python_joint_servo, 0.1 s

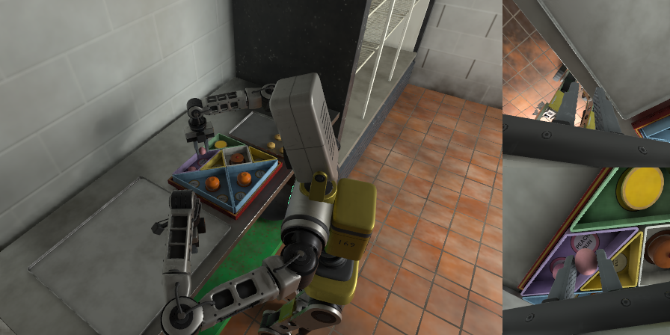R joints 103 42 -107 72 -78 86 -97, 540 -290 84, 0 0 -100, -82 -58 0, 29. L joints 94 48 -79 119 -80 101 97, 369 170 132, 0 0 -100, 43 -91 0, 22. Torso joints 418. Base. Camera 23 664 1031, 22 -68 -70, -96 -29 -1
right.servo_j([1.803, 0.735, -1.865, 1.261, -1.367, 1.500, -1.696])
right.gripper.move(0.029)
left.servo_j([1.645, 0.844, -1.376, 2.071, -1.403, 1.764, 1.688])
left.gripper.move(0.022)
torso.move(0.418)
base.move(0.000, 0.000, 0.000)

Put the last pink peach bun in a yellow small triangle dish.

right.servo_j([1.771, 0.733, -1.868, 1.262, -1.380, 1.466, -1.699])
right.gripper.move(0.028)
